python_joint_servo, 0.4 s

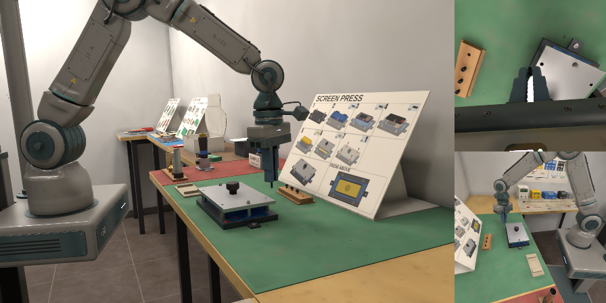R joints 8 28 0 101 0 50 -144, 564 -67 91, 0 0 -100, -69 -73 0, 7. Torso joints 444. Base. Camera 430 -882 283, 4 99 -16, 100 -5 -6
arm.servo_j([0.134, 0.496, 0.004, 1.768, -0.009, 0.876, -2.507])
arm.gripper.move(0.007)
torso.move(0.444)
base.move(0.000, 0.000, 0.000)

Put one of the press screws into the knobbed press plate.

arm.servo_j([0.201, 0.486, 0.050, 1.830, -0.035, 0.830, -2.708])
arm.gripper.move(0.000)
